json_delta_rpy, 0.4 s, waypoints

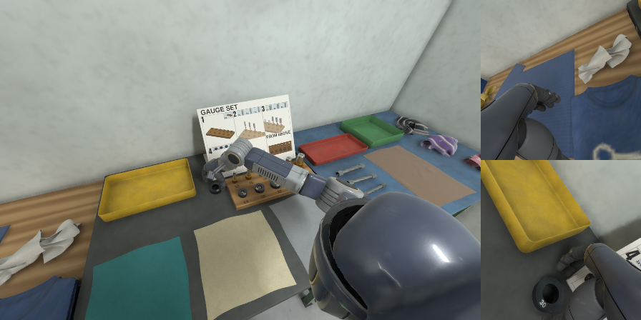R 567 -240 39, 0 0 -100, 95 30 0, 65, tips 14 7 124, 24 87 125, 7 87 125, -10 40 66, -21 39 60. L 372 442 222, 0 0 -100, -98 -21 0, 96, tips 15 12 123, 21 -106 124, 4 -106 125, -13 -107 122, -28 -104 102. Base. Head -34 41. Camera 102 -47 600, 62 -42 -66, -56 -83 0

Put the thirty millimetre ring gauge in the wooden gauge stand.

{"right": {"position": {"x": -0.4, "y": -0.3, "z": -23.4}, "thumb": {"thumb_x": 0.1, "thumb_y": -0.3, "thumb_z": 0.0}, "index": {"index_x": 0.0, "index_y": 0.2, "index_z": 0.0}, "middle": {"middle_x": 0.0, "middle_y": 0.2, "middle_z": 0.0}, "ring": {"ring_x": 0.0, "ring_y": 0.0, "ring_z": 0.2}, "little": {"little_x": 0.3, "little_y": 0.0, "little_z": 0.0}}, "left": {"position": {"x": 0.1, "y": 0.1, "z": -0.1}}}
